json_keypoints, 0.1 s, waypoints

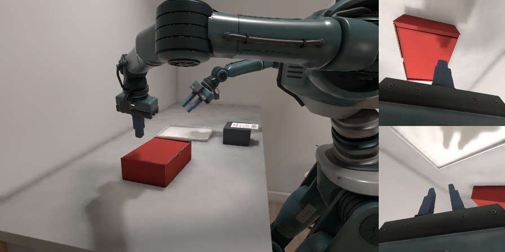R 518 -328 146, 65 30 -70, -73 51 -46, 30. L 552 84 142, 11 -27 -96, 99 -9 14, 0. Base. Camera 223 740 362, 25 -93 -27, -97 -26 0
{"right": {"points": [439.9, -364.9, 229.7, 536.3, -341.2, 157.7, 499.9, -315.8, 134.7]}, "left": {"points": [539.4, 115.8, 257.0, 561.9, 82.6, 143.5, 542.2, 84.5, 140.8]}, "base": [0.0, 0.0, 0.000]}

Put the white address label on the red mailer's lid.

{"right": {"points": [382.8, -375.3, 226.9, 484.6, -348.2, 164.3, 449.1, -328.7, 135.0]}, "left": {"points": [538.0, 116.2, 256.7, 562.0, 82.9, 143.5, 542.3, 84.6, 140.6]}, "base": [0.4, 0.1, 0.000]}
